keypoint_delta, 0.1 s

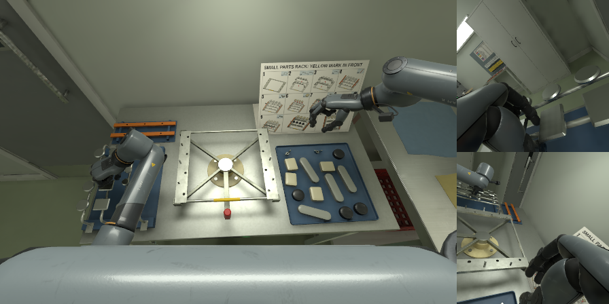R 298 524 404, -22 97 -14, -81 -10 58, 22, tips 17 27 124, 25 66 125, 6 66 124, -13 40 67. L -422 668 277, -23 97 -10, 89 26 37, 11, tips 17 -27 124, 25 -65 125, 6 -44 75, -13 -40 67. Base. Head 0 60. Camera 753, 0 87 50, 100 0 0

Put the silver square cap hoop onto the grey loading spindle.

R500500500497500502504501497t500500500i500500500m500499500r500500500 L500507500504501502496499498i500500500m500500500r500500500 B500500500 E500500
